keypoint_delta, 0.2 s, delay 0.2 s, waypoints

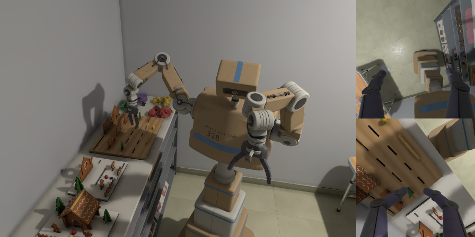R -245 910 1425, 2 100 -1, 57 -2 -82, 33, tips 0 -25 146, 0 24 147. L 286 694 769, 0 100 0, -88 0 47, 126, tips 0 75 146, 0 -74 147. Base. Camera 1094, 2 51 86, 100 -3 0

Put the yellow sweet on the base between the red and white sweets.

R511517537507499499492499501t500500500i500500500 L500500500500499501500500501 B500500500
